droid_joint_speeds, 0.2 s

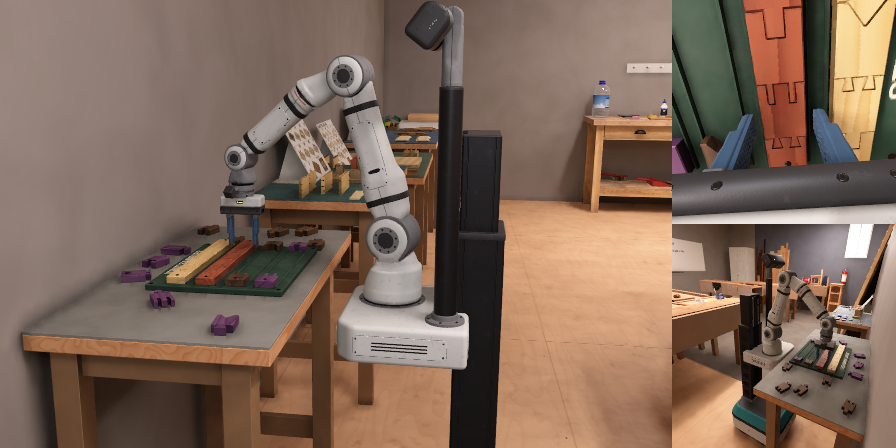R joints 12 11 119 0 50 -103, 472 -87 51, 0 0 -100, 100 2 0, 54. Torso joints 388. Base. Camera -129 1768 505, 18 -96 -21, -98 -18 0

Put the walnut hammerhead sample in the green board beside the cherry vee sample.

[0.31, -0.12, -0.06, 0.00, 0.16, -0.14, 0.51, 0.000, 0.000, 0.000, 0.00]
